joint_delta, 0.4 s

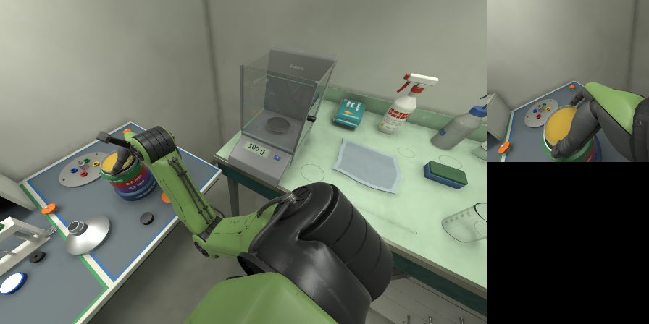R joints 30 -8 121 -94 53, 602 -75 144, 44 60 -67, 81 -59 0, 57, tips 15 -2 125, 15 95 126, 6 45 63, -10 44 55. Torso joints 625. Base. Camera 101 -60 517, 43 -50 -75, -76 -65 0

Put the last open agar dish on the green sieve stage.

R494500497509499485t500511501i501489501r500500500 B500500500
